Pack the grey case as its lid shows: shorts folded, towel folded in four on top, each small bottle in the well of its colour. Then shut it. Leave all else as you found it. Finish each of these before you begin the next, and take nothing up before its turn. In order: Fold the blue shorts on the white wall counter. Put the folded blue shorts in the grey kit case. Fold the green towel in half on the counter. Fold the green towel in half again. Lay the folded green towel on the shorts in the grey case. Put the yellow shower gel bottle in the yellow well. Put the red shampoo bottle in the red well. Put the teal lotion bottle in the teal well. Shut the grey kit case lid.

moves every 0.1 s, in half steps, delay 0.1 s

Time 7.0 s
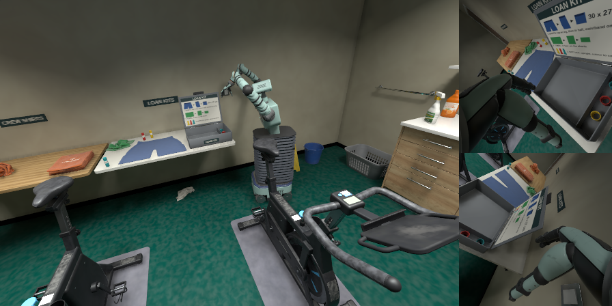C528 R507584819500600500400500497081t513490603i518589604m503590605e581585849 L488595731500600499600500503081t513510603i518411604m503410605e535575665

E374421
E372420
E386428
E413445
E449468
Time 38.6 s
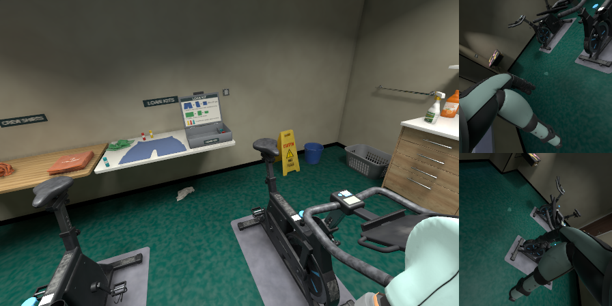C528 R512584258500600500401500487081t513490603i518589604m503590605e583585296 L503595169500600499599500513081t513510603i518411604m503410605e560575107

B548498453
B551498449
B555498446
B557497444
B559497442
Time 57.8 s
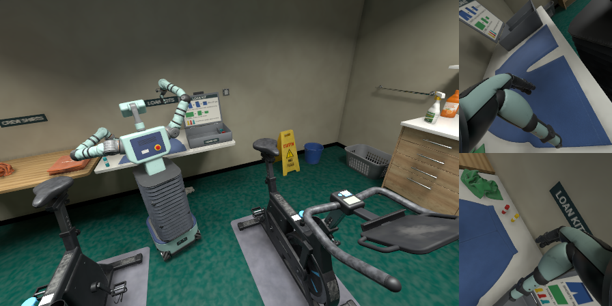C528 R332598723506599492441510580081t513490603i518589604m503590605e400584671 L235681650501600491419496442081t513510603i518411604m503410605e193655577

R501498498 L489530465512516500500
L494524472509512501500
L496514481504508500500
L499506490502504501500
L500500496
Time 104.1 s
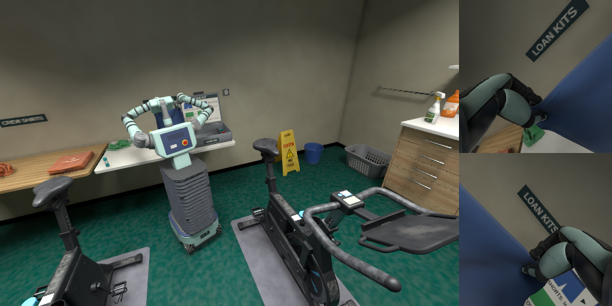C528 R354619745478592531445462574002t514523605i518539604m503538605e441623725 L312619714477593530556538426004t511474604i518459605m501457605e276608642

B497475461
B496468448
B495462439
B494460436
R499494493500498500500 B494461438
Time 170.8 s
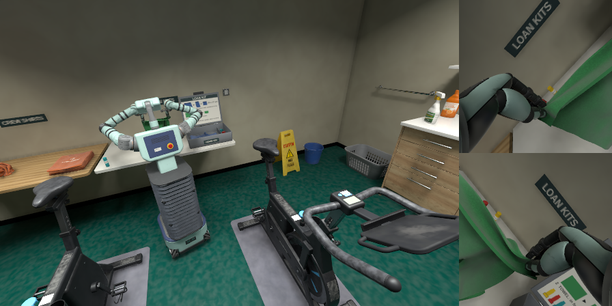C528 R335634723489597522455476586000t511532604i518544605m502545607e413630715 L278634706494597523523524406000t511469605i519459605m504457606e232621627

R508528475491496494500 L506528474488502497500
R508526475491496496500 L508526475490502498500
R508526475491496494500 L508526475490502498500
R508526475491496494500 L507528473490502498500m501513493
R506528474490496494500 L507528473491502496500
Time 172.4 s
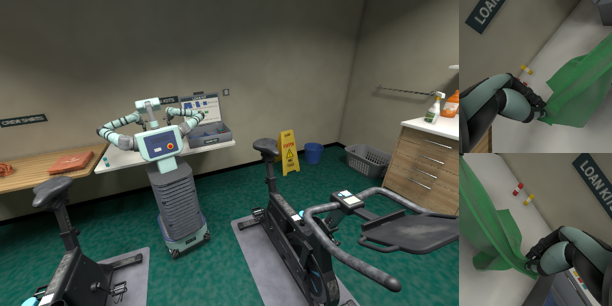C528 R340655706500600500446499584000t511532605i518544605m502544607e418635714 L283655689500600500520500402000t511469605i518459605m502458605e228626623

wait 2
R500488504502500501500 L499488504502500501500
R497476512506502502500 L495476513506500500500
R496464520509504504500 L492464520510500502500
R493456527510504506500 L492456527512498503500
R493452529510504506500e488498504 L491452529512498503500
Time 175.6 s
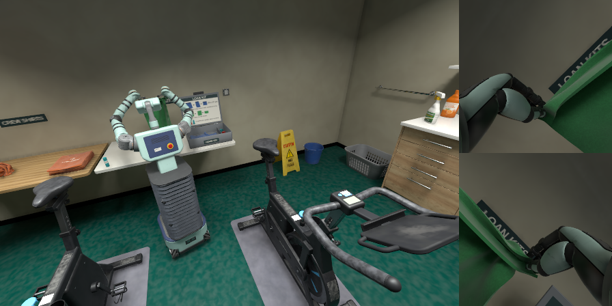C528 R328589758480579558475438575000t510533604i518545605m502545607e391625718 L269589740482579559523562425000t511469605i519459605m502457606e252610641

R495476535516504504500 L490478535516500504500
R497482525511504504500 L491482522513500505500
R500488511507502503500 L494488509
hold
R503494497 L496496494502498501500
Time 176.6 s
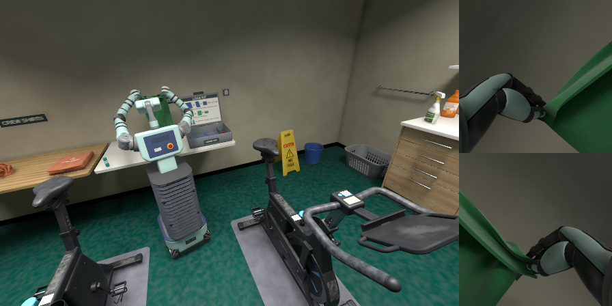C528 R326584767479571567479429568000t510533604i518545605m502545607e389625718 L268584749479571567521571432000t511469605i519459605m502457606e258609645

E500476
E500452
E500438
E500445
hold
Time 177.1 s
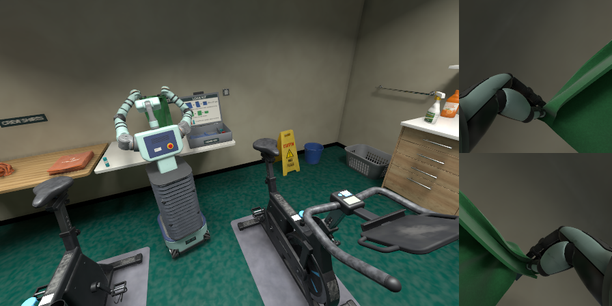C528 R326584767479571567479429568000t510533604i518545605m502545607e389625718 L268584749479571567521571432000t511469605i519459605m502457606e258609645

hold
hold
hold
hold
hold
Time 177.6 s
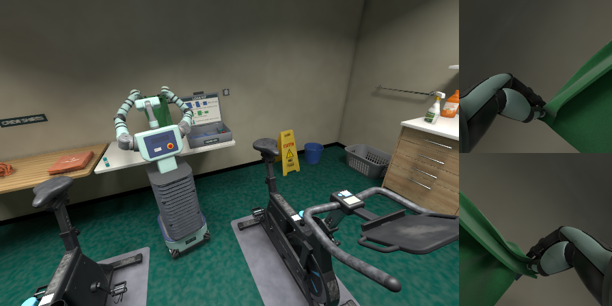C528 R326584767479571567479429568000t510533604i518545605m502545607e389625718 L268584749479571567521571432000t511469605i519459605m502457606e258609645

hold
hold
hold
hold
hold
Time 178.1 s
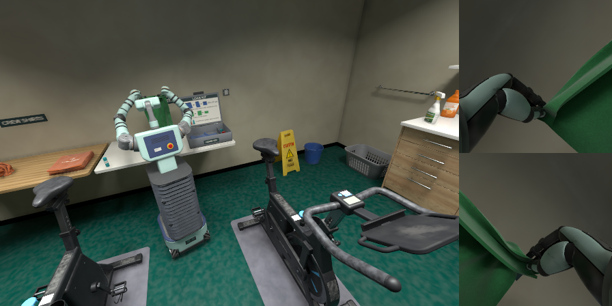C528 R326584767479571567479429568000t510533604i518545605m502545607e389625718 L268584749479571567521571432000t511469605i519459605m502457606e258609645

hold
hold
hold
hold
hold
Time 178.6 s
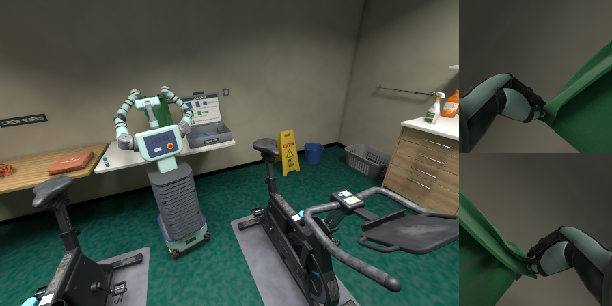C528 R326584767479571567479429568000t510533604i518545605m502545607e389625718 L268584749479571567521571432000t511469605i519459605m502457606e258609645

hold
hold
hold
hold
hold
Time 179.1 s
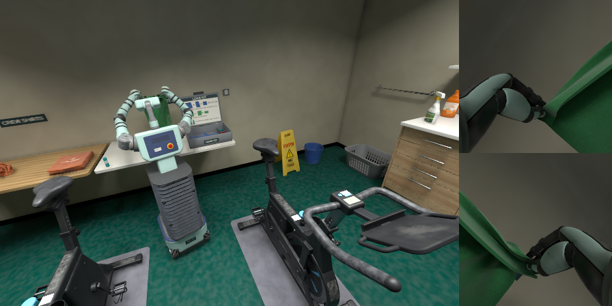C528 R326584767479571567479429568000t510533604i518545605m502545607e389625718 L268584749479571567521571432000t511469605i519459605m502457606e258609645

hold
hold
hold
hold
hold
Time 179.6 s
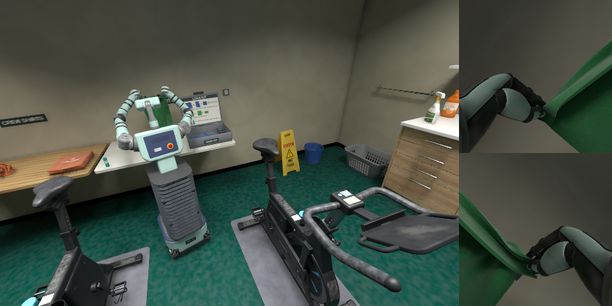C528 R326584767479571567479429568000t510533604i518545605m502545607e389625718 L268584749479571567521571432000t511469605i519459605m502457606e258609645

hold
hold
hold
hold
hold
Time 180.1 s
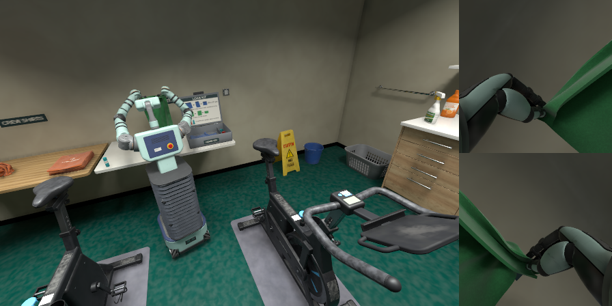C528 R326584767479571567479429568000t510533604i518545605m502545607e389625718 L268584749479571567521571432000t511469605i519459605m502457606e258609645

hold
hold
hold
hold
hold
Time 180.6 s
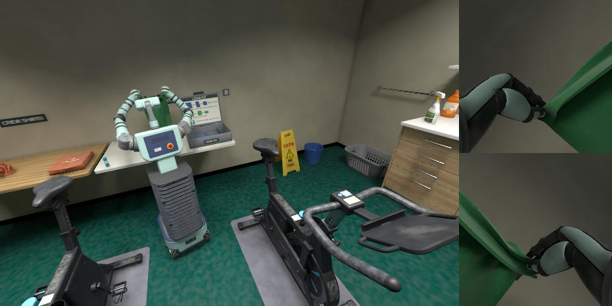C528 R326584767479571567479429568000t510533604i518545605m502545607e389625718 L268584749479571567521571432000t511469605i519459605m502457606e258609645

hold
hold
hold
hold
hold
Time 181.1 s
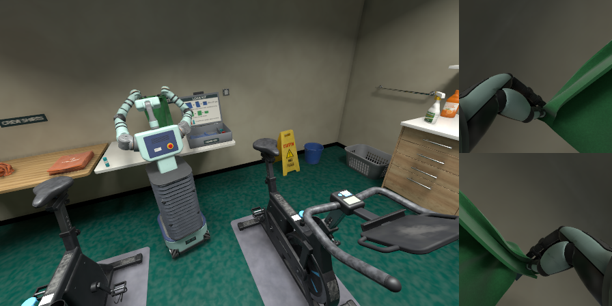C528 R326584767479571567479429568000t510533604i518545605m502545607e389625718 L268584749479571567521571432000t511469605i519459605m502457606e258609645

hold
hold
hold
hold
hold
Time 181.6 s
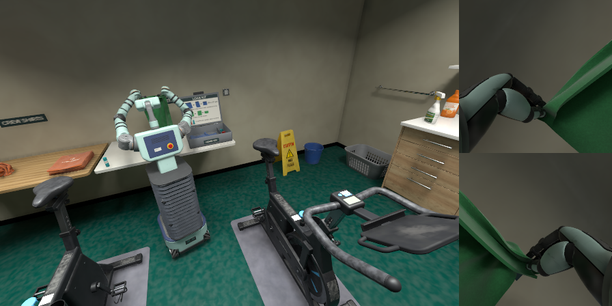C528 R326584767479571567479429568000t510533604i518545605m502545607e389625718 L268584749479571567521571432000t511469605i519459605m502457606e258609645

hold
hold
hold
hold
hold
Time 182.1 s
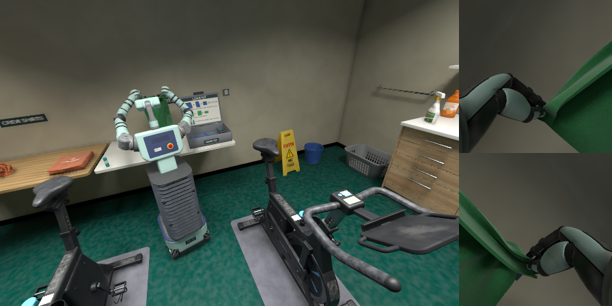C528 R326584767479571567479429568000t510533604i518545605m502545607e389625718 L268584749479571567521571432000t511469605i519459605m502457606e258609645

hold
R502500494 L496502494
R503506493 L497508492
R503514493499500497500 L498514488498500499500
R504518491496500499500 L498518488496500499500
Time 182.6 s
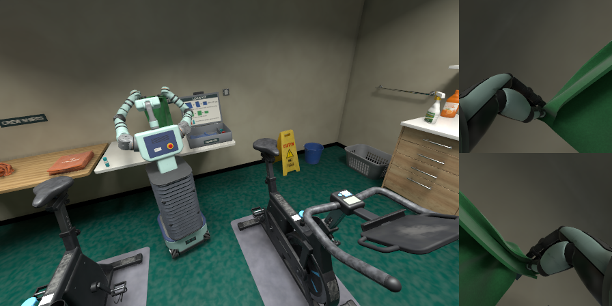C528 R326585767479571568480429568000t510533604i518545605m502545607e390626718 L268585749480571568521571432000t511469605i519459605m502457606e257610645

R503518488 L498518488496500499500
R503516488496502499500 L499518487
R503514488 L500516485496500499500
R502512484496500499500 L500514483494500498500
R503510482494500498500 L499512480494500500500
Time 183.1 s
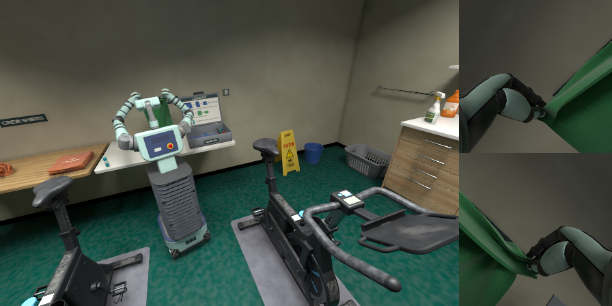C528 R326591764480573565479432570000t510533604i518545605m502545607e391629718 L268591747481573565521568430000t511469605i519459605m502457606e253613644

R502510479494500498500 L496510477
R500510478494500498500 L496510477494500498500
R499508476 L494510476494500498500
R501508475496500499500 L495508474494500498500
R501508475494500498500 L498508473494500498500e484500487
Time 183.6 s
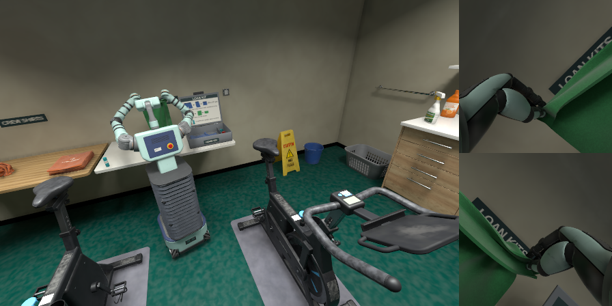C528 R326595759481576562478435573000t510533604i518545605m502545607e391630719 L268595742481576562522565427000t511469605i519459605m502457606e249615642

R501508477494500498500 L498508473494498498500
R501508477494500498500 L497508475494498498500
R503508477494500498500 L496510477494500500500
R503508477494500498500 L497508475494500500500
R501508477494498498500 L499508476494500498500
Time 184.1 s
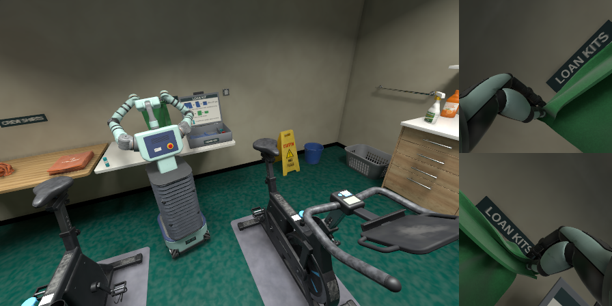C528 R326598754482580558477439576000t510533604i518545605m502545607e390631719 L268599736482580558523560424000t511469605i519459605m502457606e245615639

R501506477494498498500 L497508475494500498500
R503506475494500498500 L497508475494500498500
R503508475494500498500 L499508476494500498500
R503508475494498498500 L499506476494500500500
R503506477494498498500 L499506476494500500500
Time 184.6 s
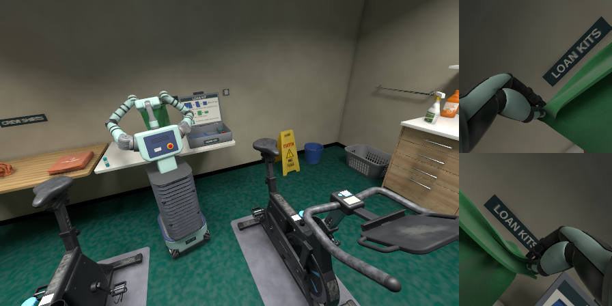C528 R326602748483583554475444579000t510533604i518545605m502545607e390631719 L268602730484583554525556421000t511469605i519459605m502457606e242616636

R504506478494500498500 L499508476494500498500
R504508478494500498500 L501508477493500497500
R504508478494498498500m502483491 L501510477
R504508478493498497500e516486498 L502510479494500500500
R506510479493498497500e520486497 L502510479493500497500
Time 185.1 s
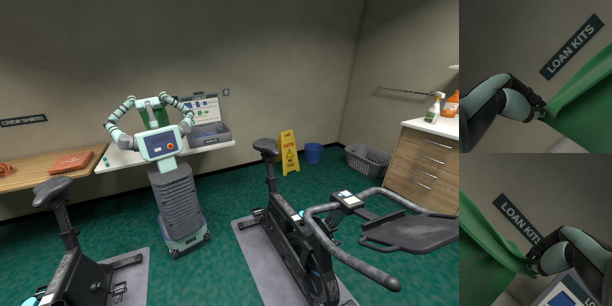C528 R327605742484586549473448581000t510533604i518545605m503545607e393629718 L268605725485586550525552418000t511469605i519459605m502457606e239616633

R508512480494498498500e519488497 L502510479494500498500
R506510481494498498500 L502512479494500500500
R505510483494498498500 L502512479494500500500
R505512483494498498500 L501512481494500498500
R506514481493498497500 L503512482494498498500
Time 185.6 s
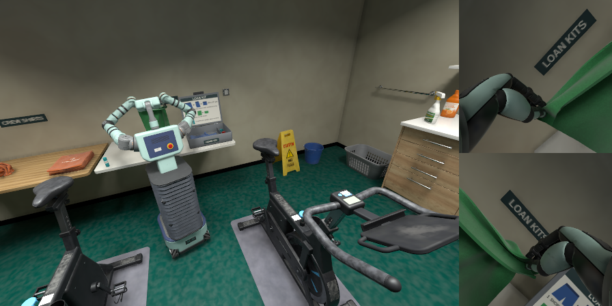C528 R328609738484588544470453583000t511532604i518545605m504545607e398626718 L270609720487589544525546415000t511469605i519459605m502458606e237617631

R507514481493498497500 L503514482493500497500
R507514481494498498500 L503514482493500497500
R505514483494498498500 L503514482494500500500
R505514483494498498500 L501514481494500500500
R507514483494500498500 L501514481494500498500
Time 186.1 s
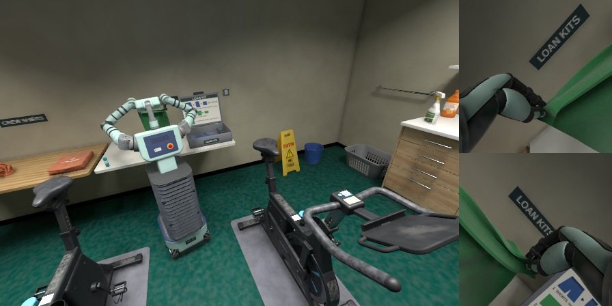C528 R329614733486591539468459585000t511532604i518545605m504545607e401624717 L271614716488591539527541413000t511469605i519459605m502458606e235617630

R507514483493500497500 L503516482494500498500
R505512483493498497500 L503516482494500500500
R505512483494498498500 L503514482494500500500
R506510485496498499500 L501510486494500498500
R504506489496498499500 L500506489496500499500
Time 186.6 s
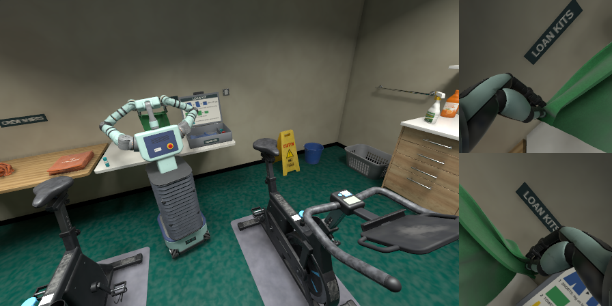C528 R330619729487593533466464587000t511532604i518544605m504545607e404623716 L272619711490593535527536411000t511469605i519459605m502458606e233618628

hold
L500498496
L500496496
hold
hold
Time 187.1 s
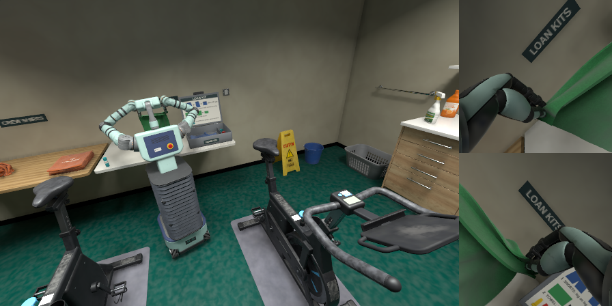C528 R330620728487594532465466587000t511532604i518544605m504545607e405623716 L272620710490594533527534410000t511469605i519459605m502458606e233618627

hold
hold
hold
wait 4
R501488503502498501500 L497488501502502501500
R498480510506496502500e484520507 L496480509504504501500
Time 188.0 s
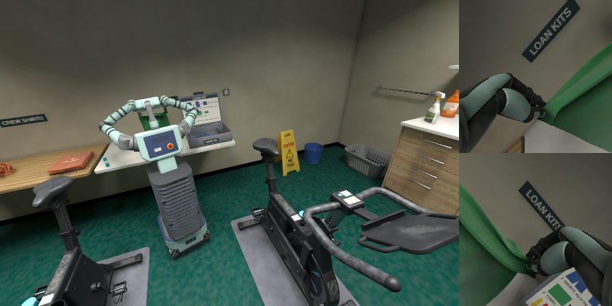C528 R330620728487594532465466587000t511532604i518544605m504545607e405623716 L272620710490594533527534410000t511469605i519459605m502458606e233618627

R498470516507496503500e477524508 L495470517508504501500
R497464523509494504500e476524507 L495462524510506502500
R497460525511492504500 L495460524512508503500
R497460525510492506500 L496460522512508503500
R497458525510494506500 L495458524511508504500
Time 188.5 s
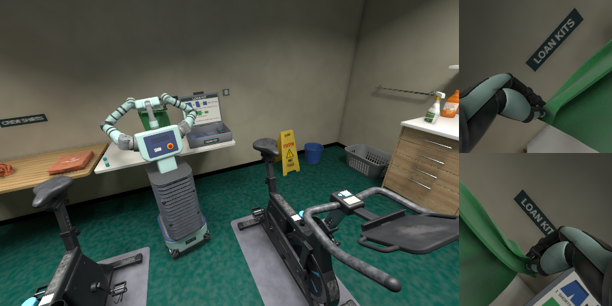C528 R329613734483591537461459583000t511532604i518545605m504545607e401628718 L271613716491591540522541411000t511469605i519459605m502458606e235618630

R497460525511494504500 L495460524511508504500
R496462526511494504500 L494460526512508503500
R496462526511492504500 L496460526512508503500
R496462526511492504500e469520503 L496462526512508503500
R496464526510492506500 L496464526512508503500
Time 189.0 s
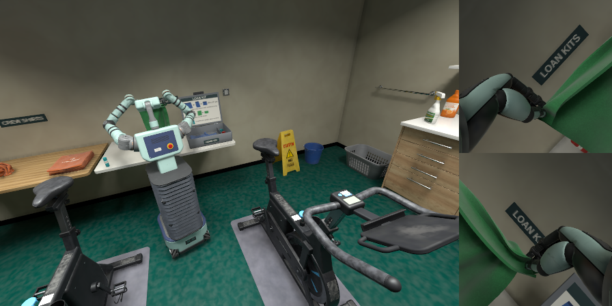C528 R327602742476587543458450576000t511532604i518545605m504545607e395631719 L270603725492587549514549414000t511469605i519459605m502458606e239617634

R495468528510490506500 L495466528513510501500
R496470531510488506500 L496468531513512501500
R497470533510488506500 L497470533513512501500
R497470535510486506500 L497472535513512501500
R495472535510486508500 L497472535513512501500
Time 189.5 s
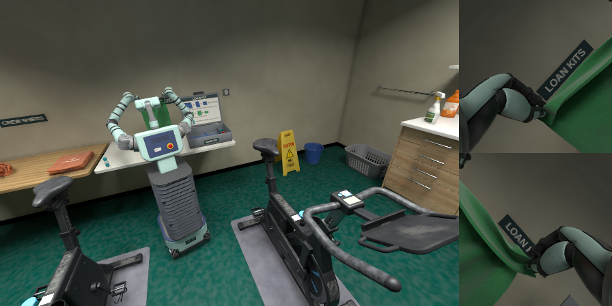C528 R326594751467581548454442567000t511533604i518545605m504545607e390634719 L269594734497582558506558418000t511469605i519458605m502458606e243616638

R496474533510486508500 L499472536513512501500
R497474533510486508500 L499472536513512501500
R497474533508486507500 L497474533513512501500
R496478526507488505500m501483490 L499478525511510500500
R497482518507492505500 L500482517509506499500
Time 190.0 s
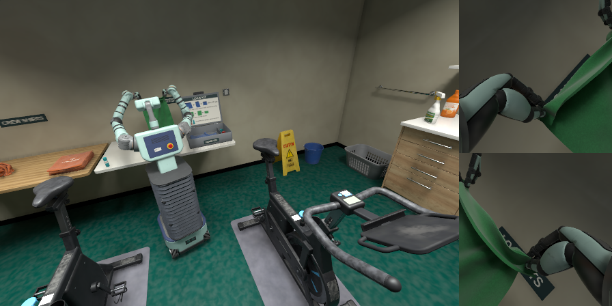C528 R324587762455575548449434555000t512533604i518545605m504545608e388635719 L269587745504576565496565424000t511469605i519458605m502458606e251615643

L500490506
R499494497
hold
L498496495
hold
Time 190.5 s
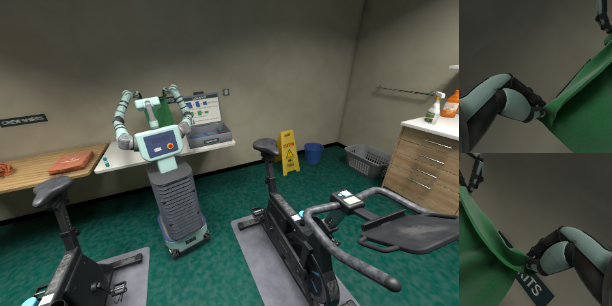C528 R324585765452573549449432552000t511533604i518545605m503545607e387634719 L269585748506573568494568427000t511469605i519458605m502458606e254614644

L500496496500502500500
hold
hold
hold
L500498494
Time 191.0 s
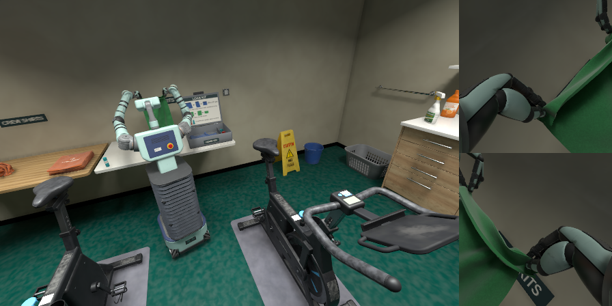C528 R324585765452573549449432552000t511533604i518545605m503545607e387634719 L269585749506573568494568427000t511469605i519458605m502458606e254614644

hold
hold
hold
hold
hold
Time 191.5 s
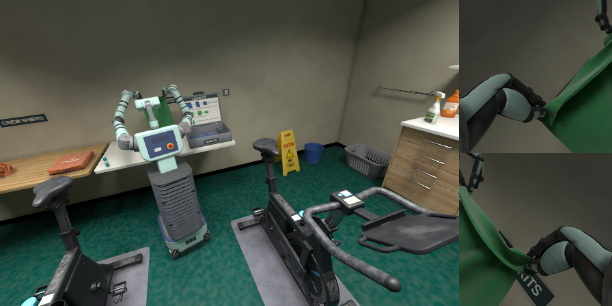C528 R324585765452573549449432552000t511533604i518545605m503545607e387634719 L269585748506573568494568427000t511469605i519458605m502458606e254614644

hold
hold
hold
hold
hold
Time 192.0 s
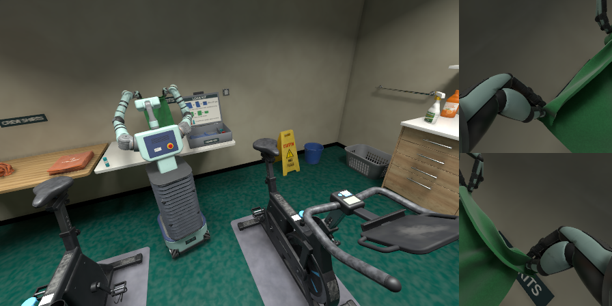C528 R324585765452573549449432552000t511533604i518545605m503545607e387634719 L269585748506573568494568427000t511469605i519458605m502458606e254614644

hold
hold
hold
hold
hold
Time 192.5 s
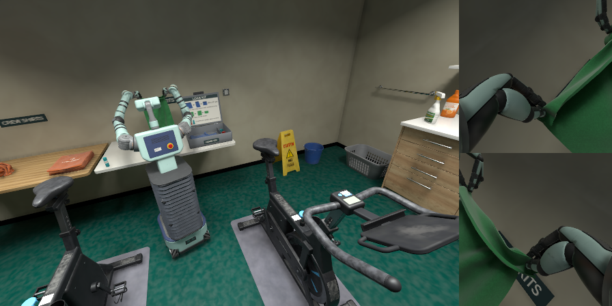C528 R324585765452573549449432552000t511533604i518545605m503545607e387634719 L269585748506573568494568427000t511469605i519458605m502458606e254614644

hold
hold
hold
hold
hold
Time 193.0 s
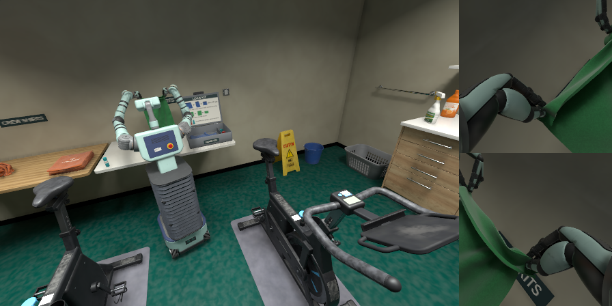C528 R324585765452573549449432552000t511533604i518545605m503545607e387634719 L269585748506573568494568427000t511469605i519458605m502458606e254614644

hold
hold
hold
hold
hold
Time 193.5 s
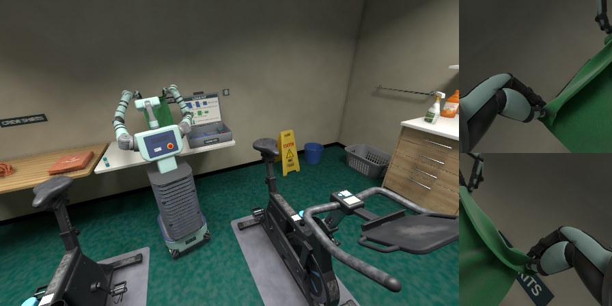C528 R324585765452573549449432552000t511533604i518545605m503545607e387634719 L269585748506573568494568427000t511469605i519458605m502458606e254614644

hold
hold
hold
hold
hold
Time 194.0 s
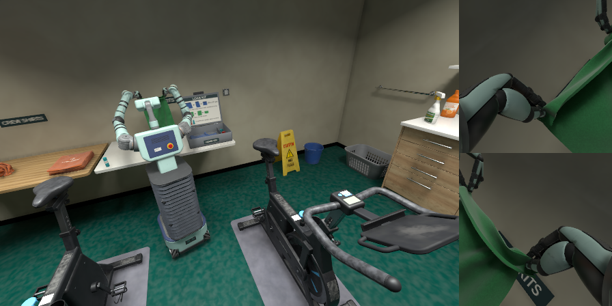C528 R324585765452573549449432552000t511533604i518545605m503545607e387634719 L269585748506573568494568427000t511469605i519458605m502458606e254614644

hold
hold
hold
hold
hold
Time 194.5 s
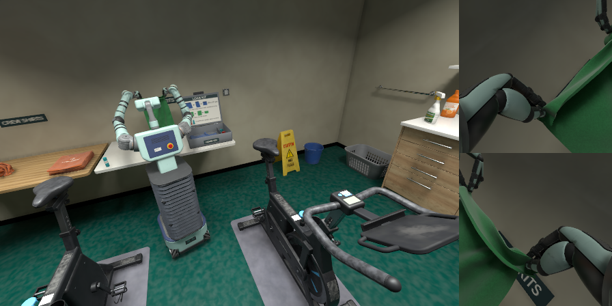C528 R324585765452573549449432552000t511533604i518545605m503545607e387634719 L269585748506573568494568427000t511469605i519458605m502458606e254614644

R507514462494500493500 L508514462493500502500
R515532431488500487500 L517532431484500502500
R513540423486500486500 L514542422480498501500
R510546426484500485500 L512548425478498500500
R510554431483502484500e522510500 L511556433476498501500
